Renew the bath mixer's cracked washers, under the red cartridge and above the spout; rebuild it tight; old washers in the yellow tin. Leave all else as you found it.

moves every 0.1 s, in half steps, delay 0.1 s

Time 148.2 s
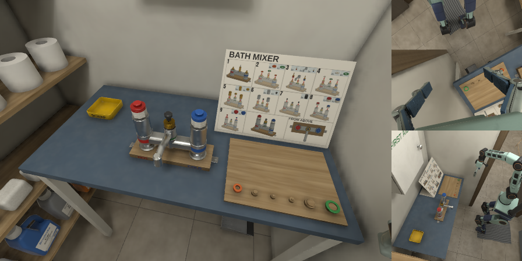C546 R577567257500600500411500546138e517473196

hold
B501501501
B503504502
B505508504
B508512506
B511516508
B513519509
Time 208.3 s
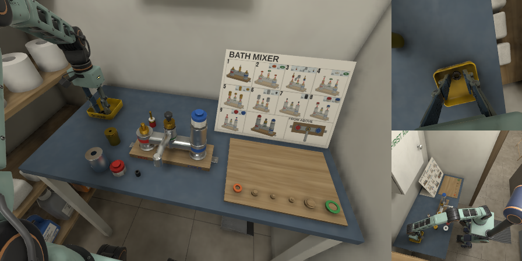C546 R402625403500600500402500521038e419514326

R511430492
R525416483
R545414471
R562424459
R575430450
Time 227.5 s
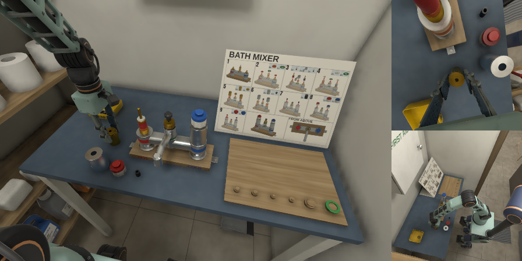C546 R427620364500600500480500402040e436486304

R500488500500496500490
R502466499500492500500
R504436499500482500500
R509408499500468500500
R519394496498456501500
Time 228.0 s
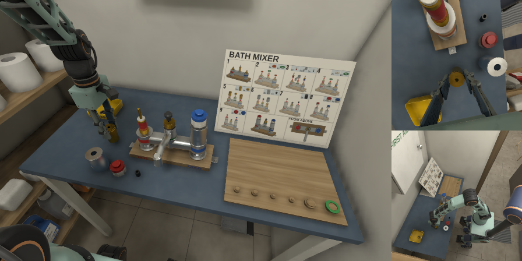C546 R427611364500600501490501401040e439481297

R530392494498446501500
R540396491499440498500
R551402489499436498500
R561410486498436501500
R573420486498438501500
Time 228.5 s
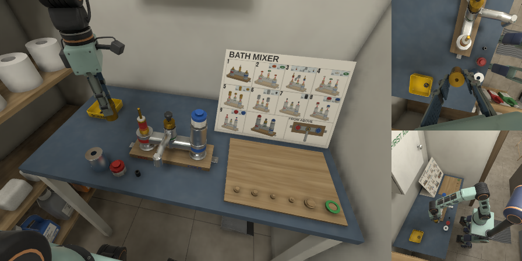C546 R438583361500600501543501410040e446474280

R579434484497442500500
R583452483499446498500
R572478484500456500500
R548502488500468500500
R524514496499480498500
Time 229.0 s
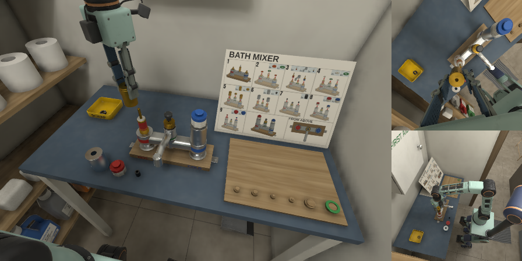C546 R458570357499600500580501440040e450472274

R507510500
hold
hold
hold
R500516500
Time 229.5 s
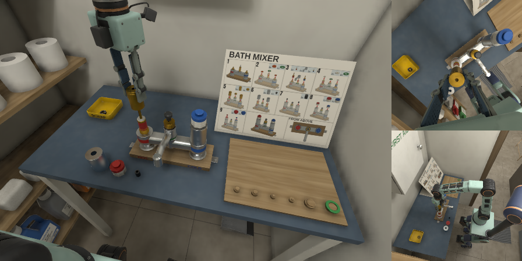C546 R460572357500600500583500445040e450472274

R500532500
R500544500
R500548500
R500552500
R500548500
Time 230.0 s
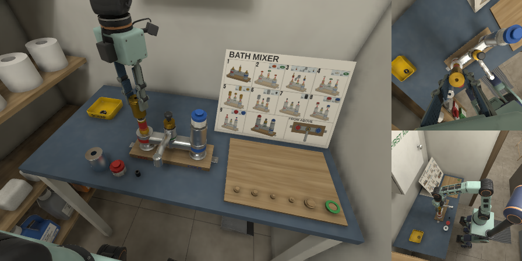C546 R460582357500600500583500445040e451473279

R500548500
R500546500
R500540500
R500528500
R499514498
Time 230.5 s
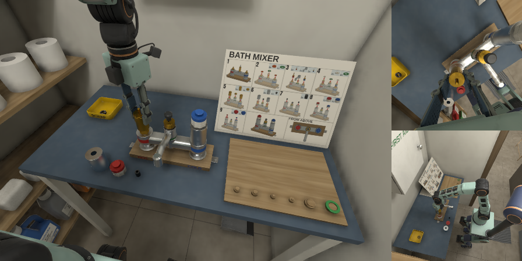C546 R460594357500600500583500445040e452475285

hold
hold
R500502500500550500500
R500502500500600500500
R500502500500618500500e481500504
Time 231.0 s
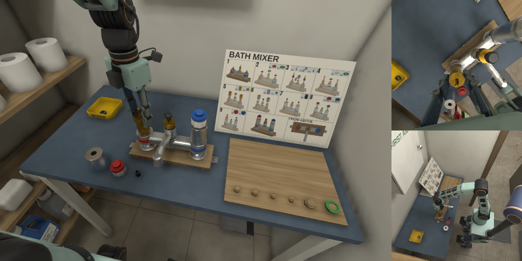C546 R460595357500600500567500426040e451475285

R500502500502618499500
R500502500502620499500
R500502500500622500500
R498502501500620500500
R498502501500620500500
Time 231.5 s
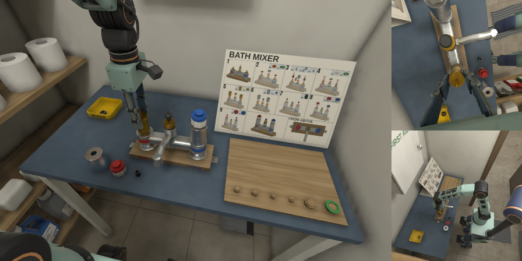C546 R460595357500600500463500407040e447475285

R498502501500620500500
R500502500500618500500
R500502500499622498500
R500502500499620498500
R500502500499622498500e476502504
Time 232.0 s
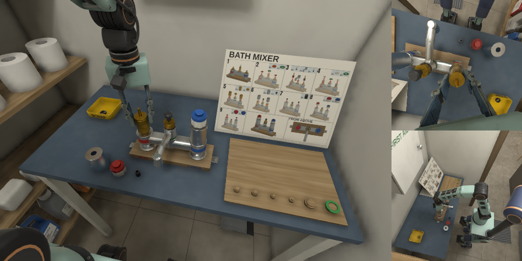C546 R460596357499600500400499494040e444475286

R500502500499618498500
R500502500499618498500
R500502500499618498500
R500502500499618498500
R500502500499620498500
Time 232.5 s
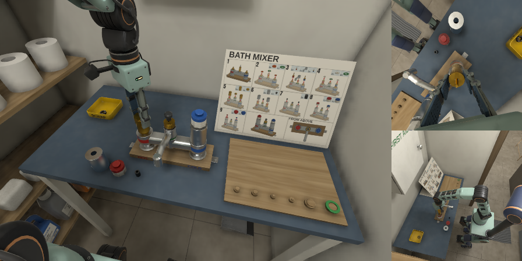C546 R460596357499600501451499587040e438476287

R500502500499618498500
R500502500497618500500e470508509
R500502500497622500500
R500502500497618500500
R500502500498618501500
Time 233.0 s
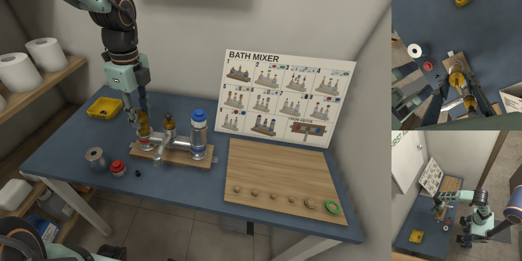C546 R460596357500600501557499582040e431478288

R500502500498610501500
R500500500498568501500
R500500500498524501500
hold
hold
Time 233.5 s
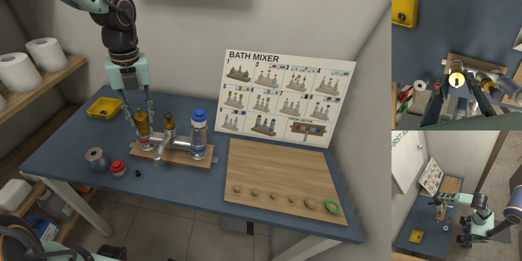C546 R460596357500600500595500532040e427479289

R500502500500480500514
R500502500500456500500
R500502500498424501500
R500500500498396501500
R500498500501384502500
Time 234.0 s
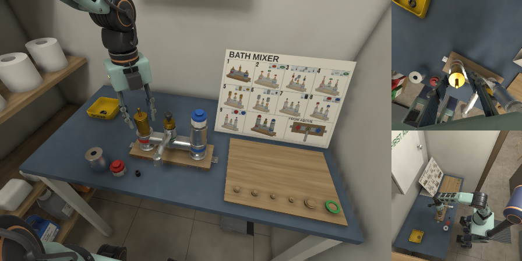C546 R460596357500600500573500569054e432478289

R500498500501382502500
R500500500500378500500
R500500500500380500500
R500500500500382500500
R500500500500384500500
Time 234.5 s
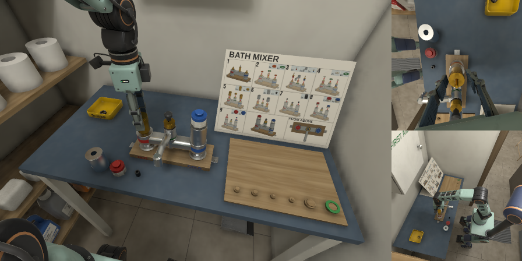C546 R460596357500600500470500595054e439476287

R500500500498382501500
R500500500498380501500
R500500500500382500500e510498498
R500500500501382502500
R498500501500380500500
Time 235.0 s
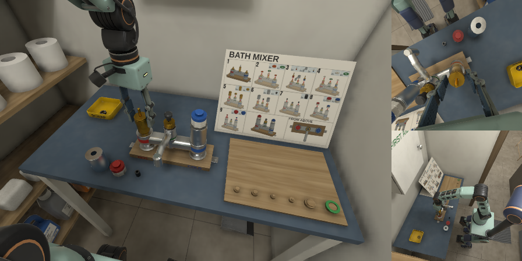C546 R460596357500600500401500516054e443476286

R500500500500380500500
R500500500500380500500
R500500500498382501500
R500500500498382501500
R500500500500380500500
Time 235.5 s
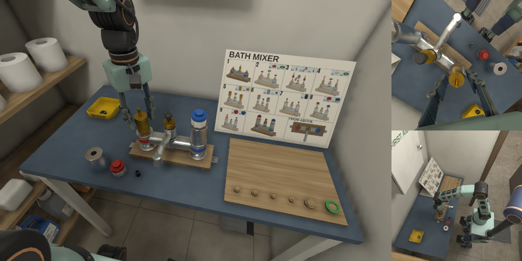C546 R459596357500600500443500418054e447475286

R500500500500380500500
R500500500500388500500
R500500500500432500500
R500500500500474500500
hold
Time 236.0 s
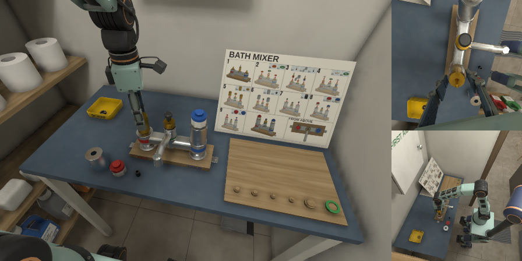C546 R459596357500600500526500404054e450475285

R500500500
R500500500500502500460
R500500500500500500460
R500500500500500500460
R500500500500500500460
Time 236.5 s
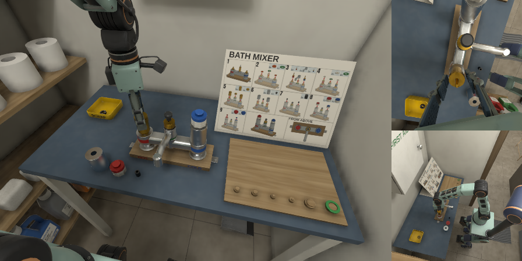C546 R459596357500600500527500404041e450475285

R500500500500500500490
R500500500500500500490
R500500500500508500490
R500500500500550500500
R500500500500596500500
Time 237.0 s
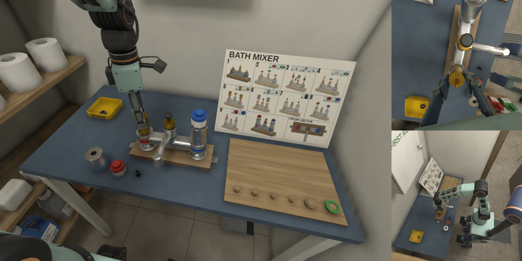C546 R459596357500600500520500402040e449475285

R500500500502616499500
R500500500502620499500e480500502
R500500500502620499500
R500500500502618499500
R500500500502620499500
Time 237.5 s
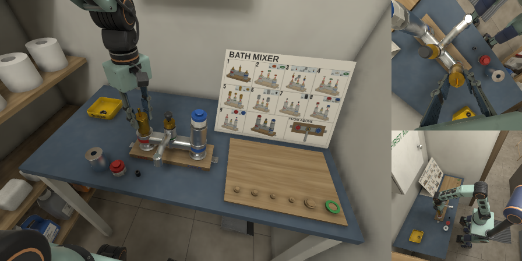C546 R460596357500600500423499436040e445475286

R500500500502618499500
R500500500500620497500
R500500500499622498500
R500500500499620498500
R500500500499620498500e476504504
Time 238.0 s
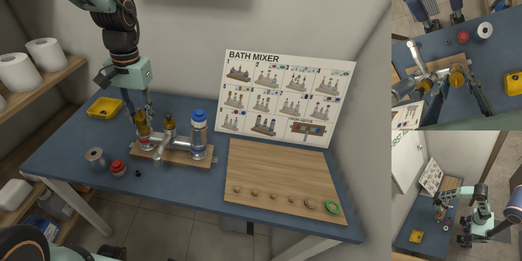C546 R460596357499600500409499542040e442476287

R500500500499618498500
R500500500499620498500
R500500500499620498500
R500500500497620500500
R500500500497620500500
